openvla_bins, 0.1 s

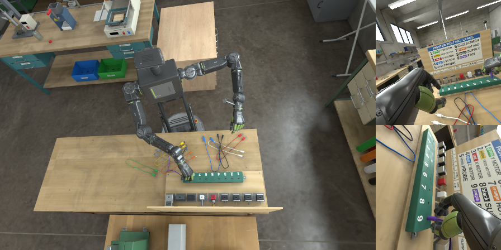R -9 371 1409, -13 78 61, 82 43 -38, 25, tips 15 27 124, 23 66 125, 7 67 125, -9 40 66, -22 39 60. L 296 37 1354, -22 83 51, -13 -55 83, 13, tips 16 -27 125, 16 -67 126, 7 -43 74, -10 -40 66, -22 -39 59. Base. Camera 1492, -15 -43 -89

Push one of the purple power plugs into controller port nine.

128 128 126 140 134 123 67 128 128 128 128 128 128 128 128 128 128 128 128 128 128 128 128 128 128 128 128 128 34 128 128 128 128 128 128 128 128 128 128 128 128 128 128 128 128 128 128
